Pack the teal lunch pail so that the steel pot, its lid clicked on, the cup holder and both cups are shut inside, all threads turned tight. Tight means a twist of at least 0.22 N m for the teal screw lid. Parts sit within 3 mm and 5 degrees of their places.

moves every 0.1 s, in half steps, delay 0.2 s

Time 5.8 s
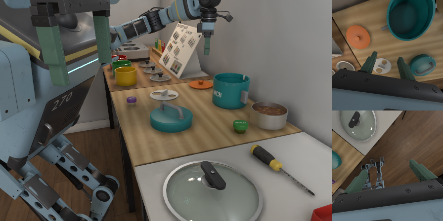C525 R469526339500600500475500403110e396485318 L542557516500600499483499401054e484528559

L501566595500496500500
L503572592
L504576586502498500500
L502580572502496500500
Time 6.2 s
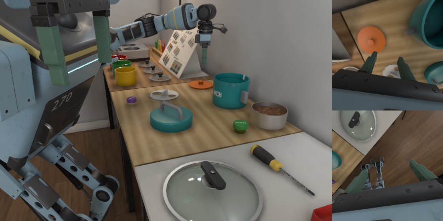C525 R469526339500600500475500403110e396485318 L543573540500600499487499401054e474535568

L501578558
L500564534
L499544512
L500522502
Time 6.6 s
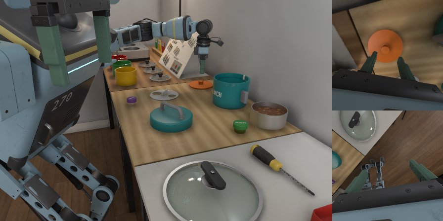C525 R469526339500600500475500403110e396485318 L543590555500600500489500401054e469540572

L500506500
hold
hold
L498512500
L498526500
